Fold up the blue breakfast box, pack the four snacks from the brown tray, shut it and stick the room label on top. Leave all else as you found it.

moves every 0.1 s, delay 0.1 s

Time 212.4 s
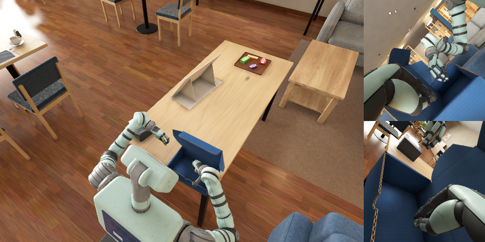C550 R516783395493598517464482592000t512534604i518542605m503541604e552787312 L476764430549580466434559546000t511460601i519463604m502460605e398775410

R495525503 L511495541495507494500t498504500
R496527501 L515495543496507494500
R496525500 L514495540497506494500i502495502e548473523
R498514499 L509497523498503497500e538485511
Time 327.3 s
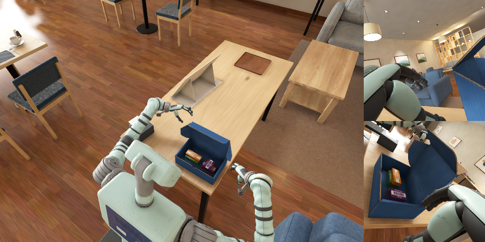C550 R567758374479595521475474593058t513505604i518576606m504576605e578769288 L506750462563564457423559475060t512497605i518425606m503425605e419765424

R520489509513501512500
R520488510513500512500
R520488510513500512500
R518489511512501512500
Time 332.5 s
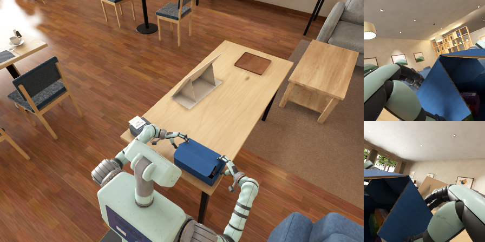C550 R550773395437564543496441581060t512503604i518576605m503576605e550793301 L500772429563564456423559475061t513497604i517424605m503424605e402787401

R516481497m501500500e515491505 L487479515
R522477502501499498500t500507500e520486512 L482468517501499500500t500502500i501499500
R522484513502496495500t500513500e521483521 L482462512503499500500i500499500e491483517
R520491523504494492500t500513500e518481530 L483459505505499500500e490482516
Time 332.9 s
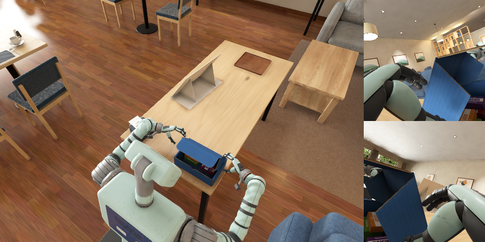C550 R560766398438567542489440579052t513511604i517575605m504576605e558787306 L492759436563566459423559476064t513499604i518423606m503422605e398780408

R519494529505493491500t500501500i500496500m500498500e515478535 L485457501505498500500e489480516
R519495530505492490500t500503500i500492500m500495500e514475537 L487457498505497500500e490479515
R519496530505492489500i500495500 L489458496506498500500e492479515
R514499529505492489500i500492500m500491500 L501465490506498500500e500482514
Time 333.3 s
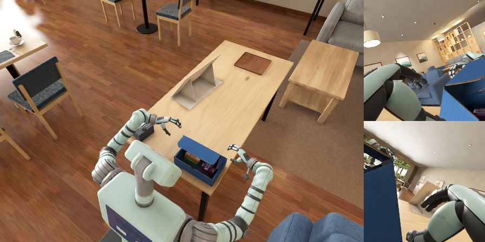C550 R568765410443572540472437573043t513515604i517569605m504572605e564777321 L487742436564569467423561478065t513499604i517422606m503422605e393771415

R503504527505492489500t500503500i500495500m500489500 L520478481505498501500e513489513
R491510524504492490500i500495500m500495500 L532486476504499501500
R481516520504491491500i500495500m500495500 L536488474504499500500
R475518518504491491500t500503500i500497500m500499500 L536487474504499500500
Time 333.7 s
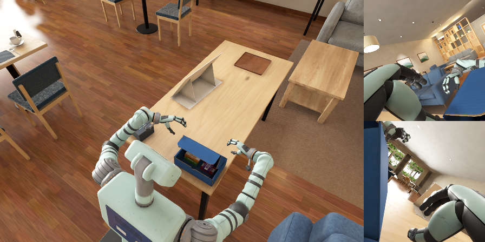C550 R565770421448577537454438563033t513517604i517563605m504564605e563770333 L500735427564572473423561481065t513499604i517422606m503422605e401766421

R474517518503491490500t501510498i500494499m500497499 L536487474504499500500e535495511
R474518518503490491500t500501500i500499500m500499500 L536487473505498500500e539495509
R474518518504490491500t500505499i500496500m500497500 L536488473505498500500e540493508
R480513513503493493500t500495501i501501501m500499501 L528491479503499500500e532495505
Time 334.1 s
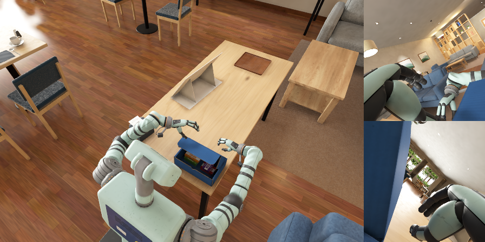C550 R554779430453582534436443551025t513522604i517559605m504561605e557766342 L515730416564574480423562483065t513499604i517422606m503422605e417762426

R491505505501497496500 L513495489
R497499500
Ri500501500
L499498499
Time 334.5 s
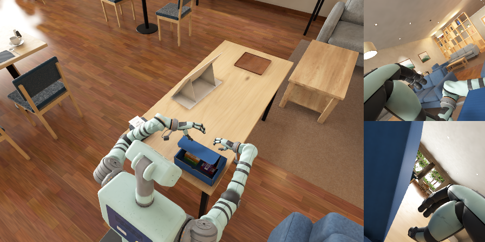C550 R552781432455583533433444549029t513518604i518560606m504560606e556766344 L519729413564574480423562483065t513499604i517422606m503422605e420762426

hold
L500499499501500500500
R501498498
hold
hold
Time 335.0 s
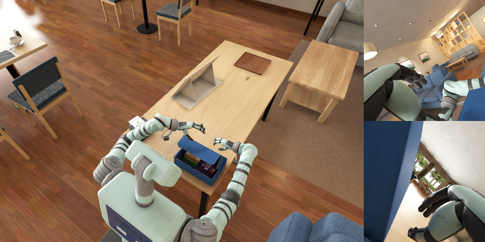C550 R552781432455583533433444549030t513518605i518560605m504560606e556766344 L519729413564574481423562484065t513499604i517422606m503422605e420762426

hold
R496504496 L501504493
R493511493 L503509487
R492514492 L504510485
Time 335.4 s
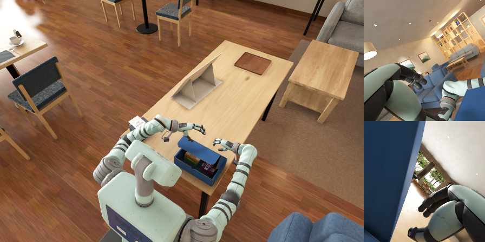C550 R551783431455583533433444549030t513518605i518560605m504560606e555768342 L519732411564574481423562484065t513499604i517422606m503422605e421764425

R492513492 L504510484
R492508492 L504511484
R493503492 L503511486
R496500494 L500513490
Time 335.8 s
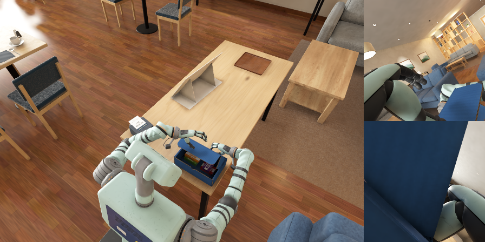C550 R547788427455583533433444549030t513518605i518560605m504560606e553773339 L521738404564574481423562484065t513499604i517422606m503422605e423769422

L498515493
L496516493
L496516493
L496515493e494515487
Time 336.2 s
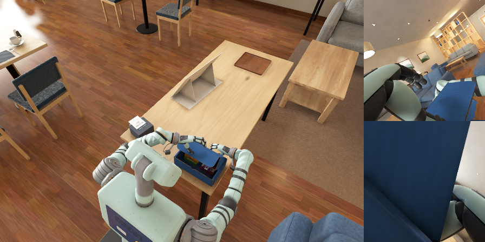C550 R547788427455583533433445549030t513518605i518560605m504560606e553774339 L520745401564574481423562484064t513499605i517422606m503422605e419774418

L496515493
L497516494
Rt500499500 L498517496t500501500
L498517498
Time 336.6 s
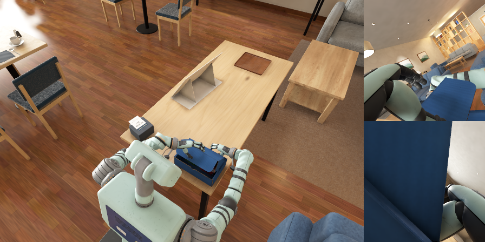C550 R547788427455583533433444549030t513518605i518560605m504560606e553773339 L519752399564574481423562484064t513499605i517422606m503422605e416780412

L499517499
L500517500t498502500
L501516501
L502516502
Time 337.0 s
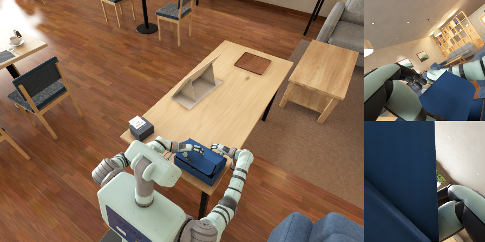C550 R547788427455583533433444549030t513518604i518560605m504560606e553773339 L519761400564574481423562484065t514500605i517422606m503422605e412784408

Rt499500500 L503517504
L503517503i500499500m500501500
L502517501t498495500i500501500m500502500
L500516499t499490500i500504500m500503500e496508489
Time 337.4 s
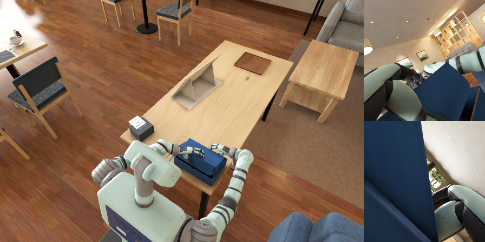C550 R547788427455583533433444549030t512518604i518560605m504560606e553773339 L520768401564575481423562484065t514500605i517422606m503423605e410786405

Rt500501500 L499515498t499490500i500505500
R500498499t501501500 L500509499t498493500m500503500
Lt498496500i500504500
Lt498498500i500502500m500502500
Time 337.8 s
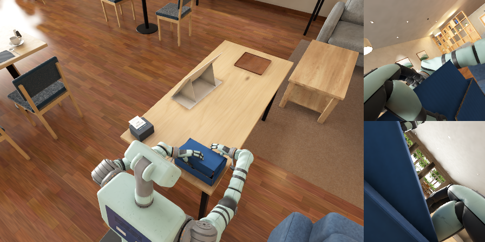C550 R547788427455583533433444549030t512518604i518560605m504560606e553773339 L519772401564574481423562484060t515497605i518423605m503425605e409788402

Lt498499500i500501500m500501500
L500499498499499500500t498500500i499500500
L501500495495495501500
L502499492490490501500
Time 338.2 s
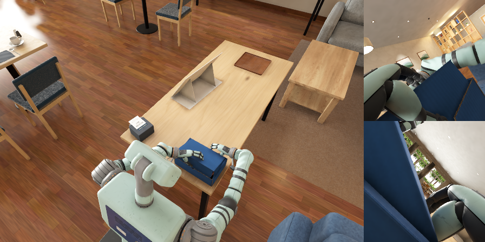C550 R547788427455583533433445549030t513518605i518560605m504560606e553773339 L519773400565574481424561479062t514498604i518423605m503424605e409790399

L502499490488488501500t499499500
L501499489488487502500t499502500i500499500m500498500
L501499489488487502500
L501500489489489501500m501499501
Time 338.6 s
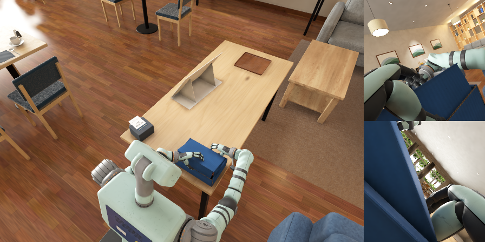C550 R547788427455583533433444549030t513518605i518560605m504560606e553773339 L520773396567572480429554454065t513499605i517422605m503420605e415797385

L500506490492492501500m501502501
L498513492496496501500
L497516493m501505501
L497516494m500506501
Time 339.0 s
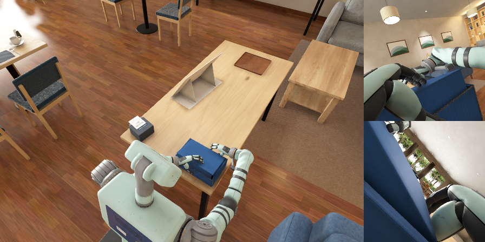C550 R547788427455583533433444549030t513518605i518560605m504560606e553773339 L519779393568571480433549445067t512500605i517421605m504418605e414800376

L498513496m500507500
L499509498m500507500
L499507499
L499507499m500506500
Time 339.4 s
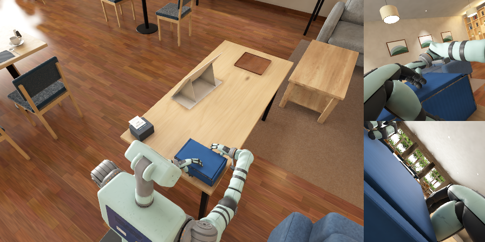C550 R547788427455583533433444549030t513518605i518560605m504560606e553773339 L519783392568571480432549445066t512500605i517421605m504421605e411800374

L499504499
Lm499505500
L500500499m499506500
Lm498506500
R500496500 L500497499
R501482503 L498480496m498507500
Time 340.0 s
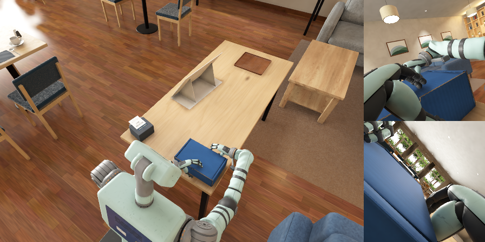C550 R547787427455583533433444549030t513518605i518560605m504560606e553773339 L519783392568571480432549445065t512500605i517421605m504422605e411800373

R504467504 L494463496t500497500i500503500m499505500e514497514
R507463499 L486465508504500501500t500492500i500509500m500505500e503493528
R509466492 L477476523509500503500t500488500i500512500m501508500e489488536
R512472483 L473482530510501504500t500489500i500512500m501512500e480485537
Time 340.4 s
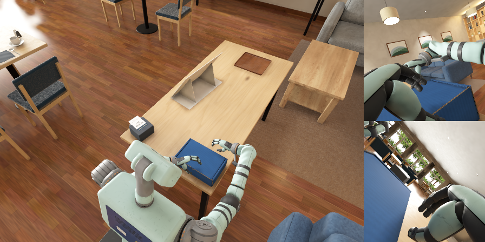C550 R551773427456583533433445550029t513518605i518560605m504560606e558768340 L513771397566573485431551448050t513493605i517429605m503430605e411798384

R514476475500501501500t500503500i500497500m500497500 L472483533511501504500t500489500i500510500m500505500
R513482469500504500500t500505500i500494500m500494500 L473484533511501503500t500497500i501505500m500505500
R510486465499507499500t500505500 L473484532511501503500t500497500i501503500
R505490462498510499500t500505500i500494500m500494500 L472484532511501504500t500501500i500501500m500501500
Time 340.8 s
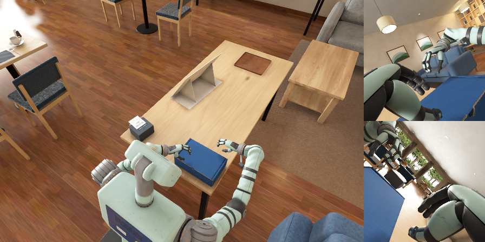C550 R556765414459584536436446554021t513522605i518556606m504556606e564772329 L501764412562578496428555459034t513485605i518438605m503438605e399788398

R502493461497512498500t500504500i500494500m500494500e504520464 L472484533511500504500t500495499i500504499m500502499e471475520
R501494461497514498500t500504500i500494500m500494500 L472484533511500504500t500498500i500501500m500501500e473476515
R501494461497514498500t500504500i500494500m500494500 L472485533511501504500t500496500i500502500m500502500e473475511
R501494460497514498500t500505500i500494500m500494500 L472485533511501504500t501492499i500505500m500503500e474476508
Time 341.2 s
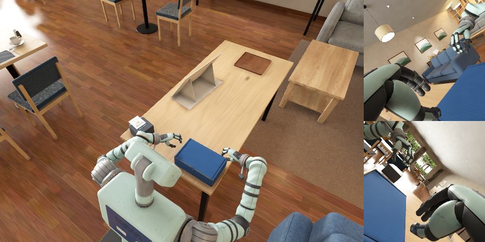C550 R557763400468586539446450567011t513526605i518550606m504550606e565780312 L490758426558581507424557468030t513482604i518440605m503439605e386776406

R500495463497513499500t500505500i500494500m499494500 L474486530511500503500t500500501i500499500m500499500e478479506
R500497477498507499500t500505500i500494499m500495499 L484491518507500502500t500502500m500499500e488488503
R500499493499502500500t500505500i500496499 Le498497502
R501500499t500505500
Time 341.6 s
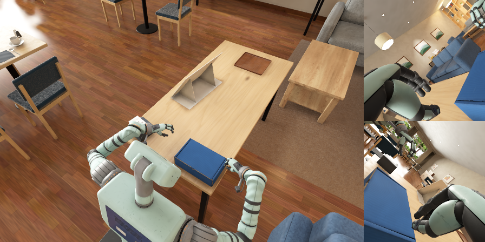C550 R557761388477588541455453576000t513532605i518542605m504542605e566782302 L481754437555582517422557476029t513481605i518440605m503440605e379770407

Rt500502499i500498499
Rt500507497i499494498m500497499
hold
Rt500504499i499497499m500499500
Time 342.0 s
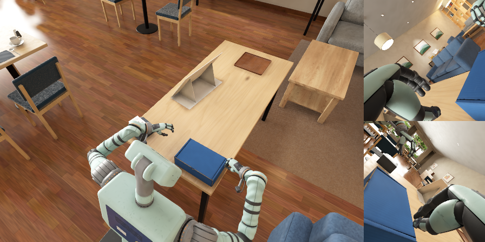C550 R558761388476588541456453576000t513534604i518542605m504541605e566782302 L481754437555582517422557476030t513482604i518439605m503440605e379770407

L500499498
hold
Rt501504499i500497499 L500498498
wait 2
B500501500
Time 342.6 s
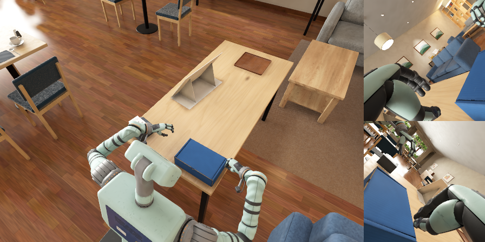C550 R558761388476588540455453576000t512534604i518542605m504541605e566782302 L481754436555582517422557476030t513482604i518439605m503440605e379770407

B499505498
B498511495
L497499500 B496517493
B495523491
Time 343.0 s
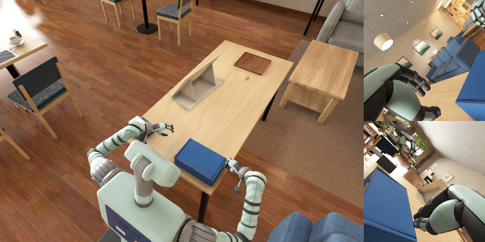C550 R555762388476588541457453577000t512534604i518542605m504541605e562782302 L479754438555582516421557477030t513482604i518439605m503440605e376770410

B494528488
B493533486
B492539484
B491544482
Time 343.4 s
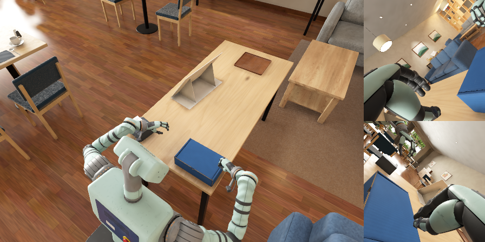C550 R546761389478588542459453578000t512534604i518542605m504541605e547782303 L472754441555582514420557479030t513482604i518439605m503440605e367770419

B490548480
B489552478
B489556476
B488559475
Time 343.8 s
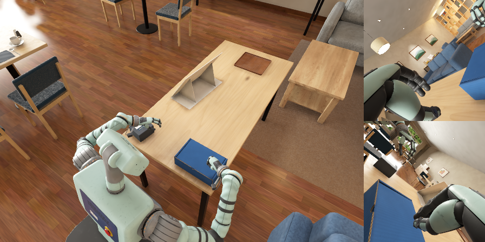C550 R530761392481588543464453581000t512534604i518542605m504541605e525782306 L460754449556582511419557485030t513482604i518439605m503440605e353770434

B487562474
B487565473
B487567473
B487569472
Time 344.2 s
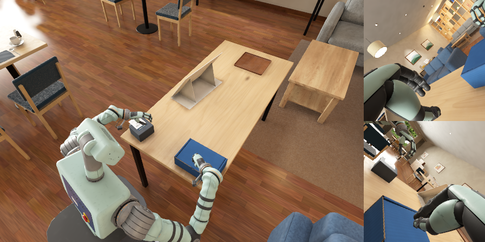C550 R510761397485588545471453583000t512534604i518542605m504541605e498782312 L445754460557582506418557491030t513482604i518439605m503440605e337770454

B487569471
B486570470
B486570471
B486570471
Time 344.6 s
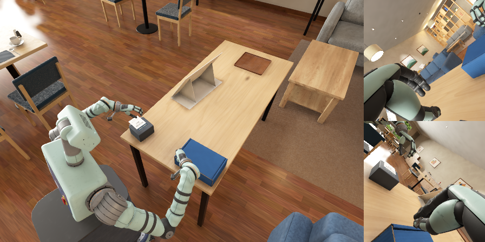C550 R489761405489588546479453586000t512534604i518542605m504541605e469782321 L430754473557582501418557499030t513482604i518439605m503440605e322770477

B486569471
B487568472
B487566473
B487564473
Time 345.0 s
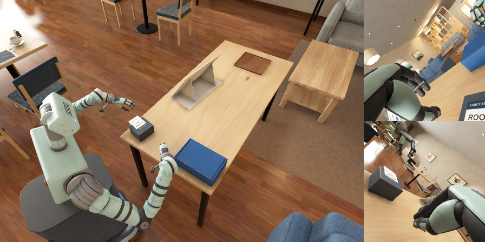C550 R469761414493588546487453587000t512534604i518542605m504541605e442782333 L415754488557582496418557506030t513482604i518439605m503440605e309770501

B488561474
B489557476
B489553478
B490550479
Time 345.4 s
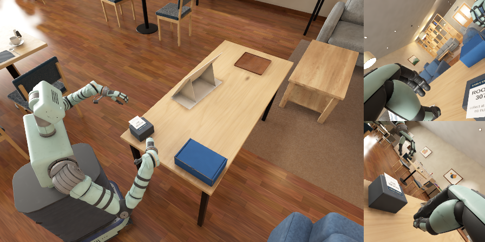C550 R452761424497588547493453588000t512534604i518542605m504541605e420782344 L405754501557582491419557512030t513482604i518439605m503440605e300770522

B491545481
B491541483
B492536485
B494531487
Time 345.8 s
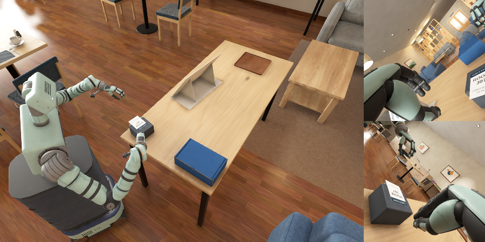C550 R439761432499588547499453588000t512534604i518542605m504541605e404782353 L397754513556582488420557517030t513482604i518439605m503440605e294770538

B495525490
B496519492
Ri500497499 B497514494
B498508497
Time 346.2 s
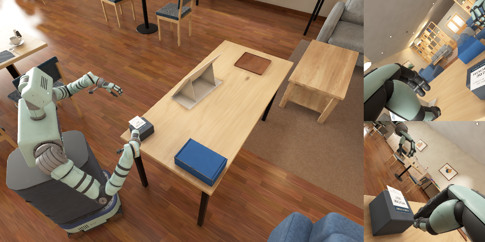C550 R434761436501588547501453588000t512534604i518542605m504541605e397782358 L394754518556582486420557519030t513482604i518439605m503440605e292770545

hold
hold
Ri499497499
hold
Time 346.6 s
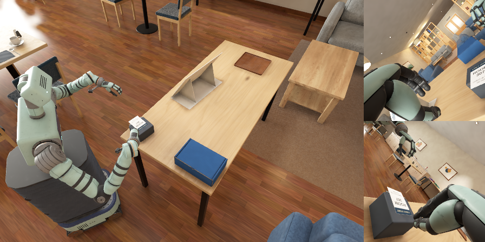C550 R434761436501588547501453588000t512534604i518542605m504541605e396782359 L394754518555582486420557520030t513482604i518439605m503440605e291771546

hold
L503499495500507500500
L508499489501514501500
L510499487501516501500
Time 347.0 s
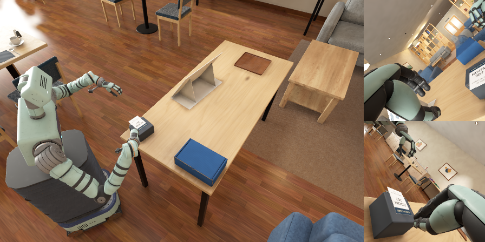C550 R433761436501588547501453588000t512534604i518542605m504541605e396782359 L395754515553583481422556528030t513482604i518439605m503440605e294768547

L510499487500516501500
Ri500498499 L510499488500516501500
L510499488501516500500
L510499487501517500500
